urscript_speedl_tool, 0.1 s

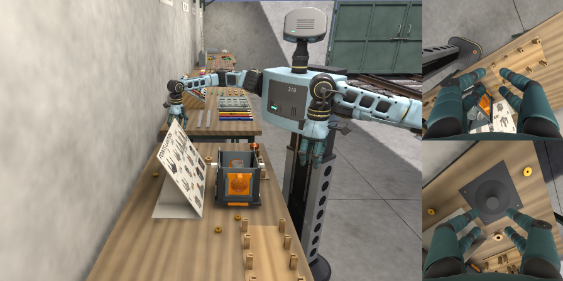R -179 514 1394, 1 100 0, 54 0 84, 44, tips 18 -30 131, 19 30 131, -19 30 131, -19 -30 131. L 300 380 743, 0 100 0, -54 0 -84, 22, tips 19 19 131, 19 -19 131, -19 -19 131, -19 19 131. Base. Camera 676, 0 39 92, 100 0 0

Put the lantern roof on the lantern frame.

speedl(in_tool([-0.003, -0.001, 0.195, 0.00, 0.00, 0.00]), a=5) # right
rq_move(155) # right
set_thumb([0.000, 0.000, 0.000]) # right
set_index([0.000, 0.000, 0.000]) # right
set_middle([0.000, 0.000, 0.000]) # right
set_ring([0.000, 0.000, 0.000]) # right
speedl(in_tool([0.000, 0.000, 0.000, 0.00, 0.00, 0.00]), a=5) # left
rq_move(205) # left
set_thumb([0.000, 0.000, 0.000]) # left
set_index([0.000, 0.000, 0.000]) # left
set_middle([0.000, 0.000, 0.000]) # left
set_ring([0.000, 0.000, 0.000]) # left
set_base([0.000, 0.000, 0.00])
